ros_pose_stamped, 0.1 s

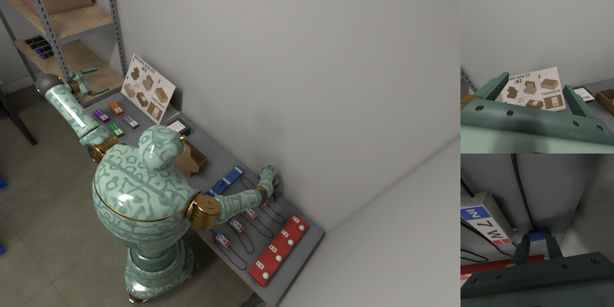R 544 -464 20, -5 -50 -86, 100 -9 0, 31. L 391 631 404, 95 -29 -7, -30 -86 -41, 110. Base. Camera -329 -389 1394, 58 18 -80, 49 -85 17
right_pose: {position: {x: 0.5438, y: -0.4637, z: 0.0198}, orientation: {x: 0.713, y: 0.651, z: -0.194, w: 0.175}}
right_gripper: {position: 0.0307}
left_pose: {position: {x: 0.3912, y: 0.6315, z: 0.4036}, orientation: {x: -0.685, y: 0.257, z: -0.681, w: 0.042}}
left_gripper: {position: 0.1100}
base: {forward: 0.0000, left: 0.0000, turn_left: 0.000}

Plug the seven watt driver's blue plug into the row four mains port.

right_pose: {position: {x: 0.5442, y: -0.4635, z: 0.0442}, orientation: {x: 0.718, y: 0.655, z: -0.172, w: 0.158}}
right_gripper: {position: 0.0000}
left_pose: {position: {x: 0.3914, y: 0.6315, z: 0.4036}, orientation: {x: -0.685, y: 0.257, z: -0.681, w: 0.042}}
base: {forward: 0.0001, left: 0.0000, turn_left: 0.000}
